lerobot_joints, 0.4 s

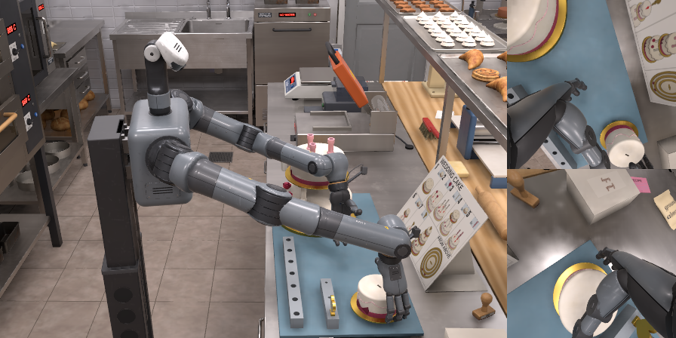R joints 67 54 -87 39 -77 68 -104, 659 -349 90, -10 57 -82, 16 -80 -58, 96, tips 17 -37 106, 32 130 106, 6 131 107, -20 131 104. L joints 55 21 -55 80 67 -67 157, 628 -118 145, 16 -90 -40, 5 -40 92, 96, tips 17 37 106, 32 -130 106, 6 -131 107, -20 -130 104. Torso joints 813. Base. Camera 148 -1612 1138, 10 89 -45, 99 -12 -2
{"right_j1.pos": 67.3, "right_j2.pos": 53.7, "right_j3.pos": -86.5, "right_j4.pos": 38.9, "right_j5.pos": -76.9, "right_j6.pos": 68.3, "right_j7.pos": -104.2, "right_grip.pos": 100, "right_thumb_x.pos": 17.1, "right_thumb_y.pos": -37.0, "right_thumb_z.pos": 106.2, "right_index_x.pos": 31.8, "right_index_y.pos": 129.7, "right_index_z.pos": 106.1, "right_middle_x.pos": 5.6, "right_middle_y.pos": 130.8, "right_middle_z.pos": 107.3, "right_ring_x.pos": -20.5, "right_ring_y.pos": 130.6, "right_ring_z.pos": 103.9, "left_j1.pos": 55.3, "left_j2.pos": 21.4, "left_j3.pos": -55.2, "left_j4.pos": 79.9, "left_j5.pos": 67.0, "left_j6.pos": -66.8, "left_j7.pos": 156.9, "left_grip.pos": 100, "left_thumb_x.pos": 16.6, "left_thumb_y.pos": 37.0, "left_thumb_z.pos": 106.1, "left_index_x.pos": 31.8, "left_index_y.pos": -129.5, "left_index_z.pos": 106.2, "left_middle_x.pos": 5.6, "left_middle_y.pos": -131.1, "left_middle_z.pos": 107.1, "left_ring_x.pos": -20.5, "left_ring_y.pos": -130.2, "left_ring_z.pos": 104.3, "t1.pos": 813.4, "forward.pos": 0.0, "left.pos": 0.0, "turn_left.pos": 0.0}

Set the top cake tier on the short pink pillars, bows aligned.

{"right_j1.pos": 67.3, "right_j2.pos": 53.6, "right_j3.pos": -86.5, "right_j4.pos": 38.8, "right_j5.pos": -76.9, "right_j6.pos": 68.3, "right_j7.pos": -104.3, "right_grip.pos": 100, "right_thumb_x.pos": 17.4, "right_thumb_y.pos": -36.5, "right_thumb_z.pos": 106.9, "right_index_x.pos": 32.0, "right_index_y.pos": 129.5, "right_index_z.pos": 106.3, "right_middle_x.pos": 5.6, "right_middle_y.pos": 130.8, "right_middle_z.pos": 107.2, "right_ring_x.pos": -20.4, "right_ring_y.pos": 130.5, "right_ring_z.pos": 103.9, "left_j1.pos": 55.1, "left_j2.pos": 19.9, "left_j3.pos": -55.6, "left_j4.pos": 78.0, "left_j5.pos": 66.3, "left_j6.pos": -65.7, "left_j7.pos": 157.4, "left_grip.pos": 100, "left_thumb_x.pos": 16.7, "left_thumb_y.pos": 37.1, "left_thumb_z.pos": 106.2, "left_index_x.pos": 31.4, "left_index_y.pos": -129.2, "left_index_z.pos": 106.9, "left_middle_x.pos": 5.6, "left_middle_y.pos": -131.1, "left_middle_z.pos": 107.9, "left_ring_x.pos": -20.3, "left_ring_y.pos": -130.3, "left_ring_z.pos": 104.2, "t1.pos": 813.4, "forward.pos": 0.0, "left.pos": 0.0, "turn_left.pos": 0.0}
